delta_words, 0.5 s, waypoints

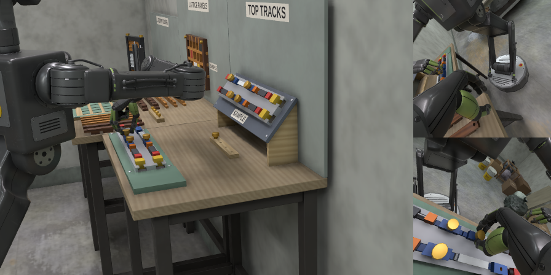R -288 448 1681, -1 100 0, -99 -1 -13, 16, tips 15 31 124, 24 62 125, 6 64 125, -10 40 63, -21 39 56. L -557 451 1909, 0 100 0, -20 0 98, 30, tips 15 -24 124, 24 -69 125, 6 -70 125, -10 -40 66, -21 -39 60. Base. Camera 516, -2 28 96, 100 6 0

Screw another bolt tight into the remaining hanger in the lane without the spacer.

R near 1 cw 45 close 14t501510497i499494498m500494498r500501494l500501496 L right 0t500500500i500500500m500500500r500500500l500500500 B500500500
